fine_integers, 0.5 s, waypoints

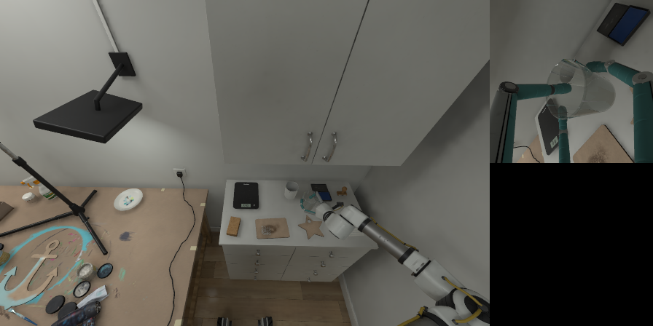R 660 -363 1071, 84 8 -54, -54 -3 -84, 49, tips 0 -6 191, 44 6 199, -41 6 199. Base. Head 0 45. Camera 65 -11 1948, 71 0 -71, 0 -100 -1
65960,-36334,107143,-16598,15365,-8227,4864,0,-643,19125,4350,630,19886,-4136,583,19868,0,0,0,11,7855

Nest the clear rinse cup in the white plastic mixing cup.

72562,-34810,106862,-16897,14961,-7190,4269,0,-1862,19544,1355,751,19505,-1180,672,19491,41,-7,3,25,7861
